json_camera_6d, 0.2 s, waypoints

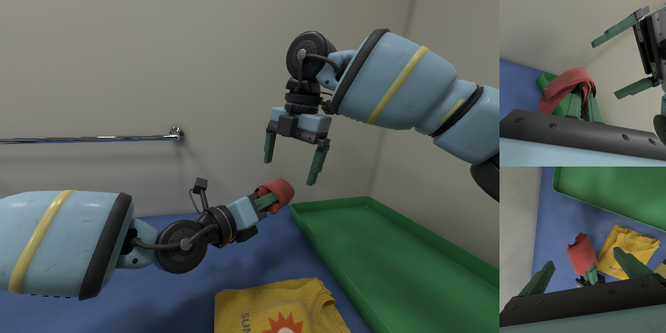R 85 2 398, -11 90 42, 66 38 -64, 110. L 47 71 399, 74 -23 63, 51 -41 -75, 8. Base. Head -8 18. Camera 375, 0 -95 -31
{"right": {"position": [0.085, 0.002, 0.398], "rotation": [0.739, -0.206, 0.641, 0.664, 0.381, -0.643], "gripper": 0.110}, "left": {"position": [0.047, 0.071, 0.399], "rotation": [-0.436, -0.881, 0.182, 0.515, -0.411, -0.753], "gripper": 0.008}, "base": [0.000, 0.000, 0.000], "head": [-0.140, 0.315]}

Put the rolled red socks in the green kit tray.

{"right": {"position": [0.078, 0.008, 0.401], "rotation": [0.739, -0.203, 0.642, 0.670, 0.314, -0.673], "gripper": 0.110}, "left": {"position": [0.047, 0.076, 0.400], "rotation": [-0.184, -0.974, -0.135, 0.648, -0.017, -0.762], "gripper": 0.004}, "base": [0.000, 0.000, 0.000], "head": [-0.139, 0.323]}
